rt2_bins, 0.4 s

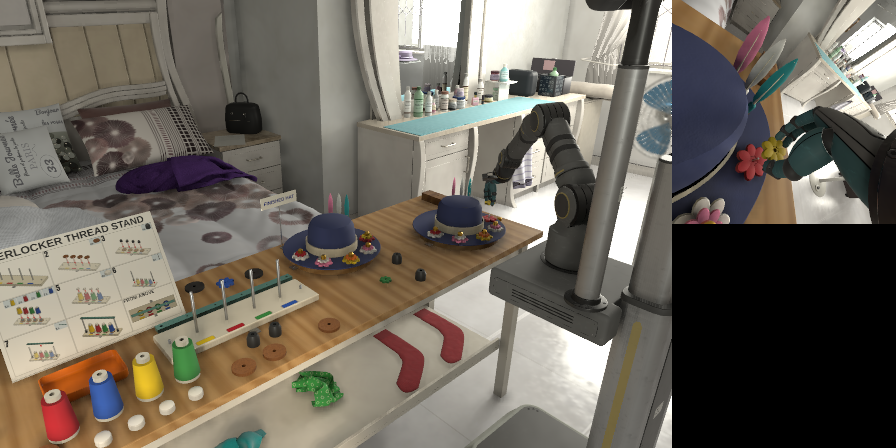R 527 -308 105, -1 0 -100, 81 -58 -1, 30, tips 14 16 105, 20 60 106, 6 58 105. Base. Camera -484 1195 784, 72 -56 -40, -62 -78 -2

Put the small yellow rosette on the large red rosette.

0 128 127 122 128 128 134 207 127 128 127 128 128 128 128 128 128 128 128 128
